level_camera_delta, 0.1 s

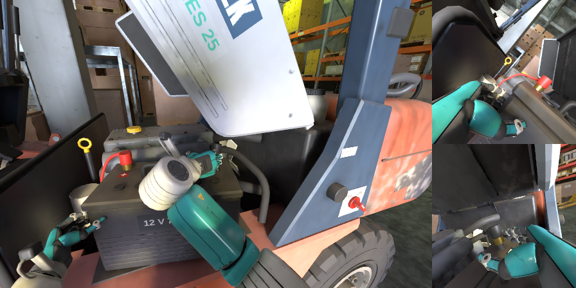R -37 170 376, -26 34 90, 94 -13 32, 49, tips 25 10 81, 14 68 83, 2 68 83, -8 70 80, -19 68 68. L -236 248 269, 48 -8 88, 88 -2 -48, 34, tips 13 -6 82, 14 -48 82, 2 -50 83, -9 -50 81, -18 -46 72. Head -20 20. Camera 393, 0 34 94, 100 0 0

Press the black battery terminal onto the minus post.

R503497489501500501499t500500500i500501500r500500500l500501499 L502499503500499500485t499485498i499504499m500503499r500502499l500500500 E500500
